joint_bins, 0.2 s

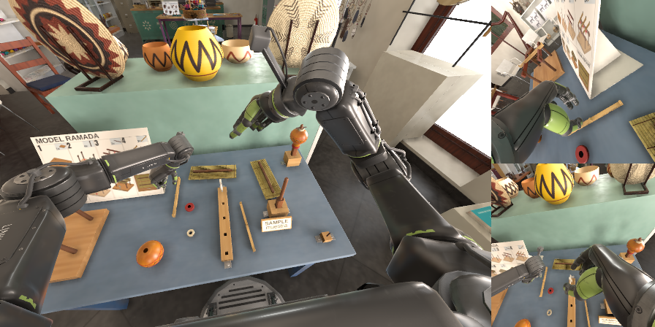R joints 68 29 -38 125 59 -101 104, 444 -35 1171, 4 69 -73, 95 -25 -19, 19, tips 15 23 124, 15 71 125, 6 43 74, -10 40 66, -22 39 60. L joints 77 27 -97 76 -122 104 -39, 536 247 866, 0 0 -100, 1 -100 0, 25, tips 15 -27 124, 24 -67 125, 6 -66 125, -10 -40 66, -21 -39 59. Torso joints 452. Base. Head -8 48. Camera 103 -12 1419, 66 -9 -74, -14 -99 0

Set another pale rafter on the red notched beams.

128 128 128 128 128 128 128 50 128 128 128 128 128 128 128 128 128 128 128 128 128 128 128 125 122 127 121 127 125 129 67 128 128 128 128 128 128 128 128 128 128 128 128 128 128 128 128 128 128 128 128 128
